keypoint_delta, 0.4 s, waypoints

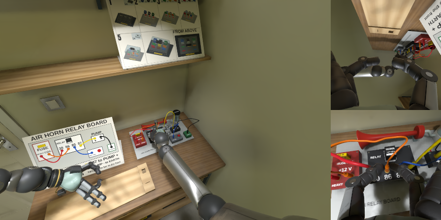R -67 709 601, -21 64 74, 95 -4 31, 13, tips 0 -16 145, 23 102 129, 0 15 147, -23 102 129. L -282 605 264, 67 67 33, -43 -1 90, 21, tips 0 20 129, 23 -103 129, 0 -19 130, -23 -103 129. Base. Camera 792, 0 64 77, 100 0 0

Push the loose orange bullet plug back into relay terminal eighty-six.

R500503507495505495504505498t500499500i500500500m500500500r500500500 L500500500501500496498500504t500500500i500500500m500500501r500500500 B500500500
